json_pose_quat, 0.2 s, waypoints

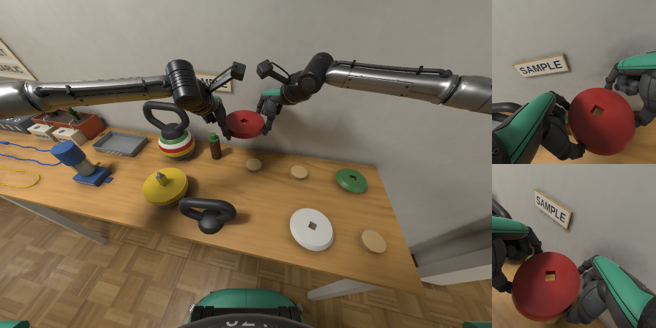R 587 -43 186, -7 33 -94, 98 20 0, 43, tips 7 8 124, 12 85 125, 6 45 63, -10 43 56, -22 42 51. L 564 56 187, 7 -33 -94, -98 -22 0, 42, tips 9 -8 124, 12 -86 125, 6 -45 63, -10 -43 56, -22 -42 51. Base. Head 0 41. Camera 137 0 498, 66 0 -75, 0 -100 0
{"right": {"position": [0.587, -0.043, 0.186], "rotation": [0.132, -0.625, -0.762, -0.106], "gripper": 0.043, "thumb": [0.007, 0.008, 0.124], "index": [0.012, 0.085, 0.125], "middle": [0.006, 0.045, 0.063], "ring": [-0.010, 0.043, 0.056], "little": [-0.022, 0.042, 0.051]}, "left": {"position": [0.564, 0.056, 0.187], "rotation": [0.109, 0.770, -0.615, 0.134], "gripper": 0.042, "thumb": [0.009, -0.008, 0.124], "index": [0.012, -0.086, 0.125], "middle": [0.006, -0.045, 0.063], "ring": [-0.010, -0.043, 0.056], "little": [-0.022, -0.042, 0.051]}, "base": [0.000, 0.000, 0.000], "head": [0.001, 0.722]}

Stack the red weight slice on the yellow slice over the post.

{"right": {"position": [0.585, -0.037, 0.192], "rotation": [0.133, -0.624, -0.762, -0.110], "gripper": 0.027, "thumb": [0.017, 0.018, 0.125], "index": [0.016, 0.077, 0.125], "ring": [-0.010, 0.043, 0.055], "little": [-0.021, 0.041, 0.051]}, "left": {"position": [0.562, 0.050, 0.192], "rotation": [0.112, 0.762, -0.623, 0.136], "gripper": 0.028, "thumb": [0.017, -0.017, 0.124], "index": [0.015, -0.075, 0.125]}, "base": [-0.004, 0.006, 0.046], "head": [-0.007, 0.721]}
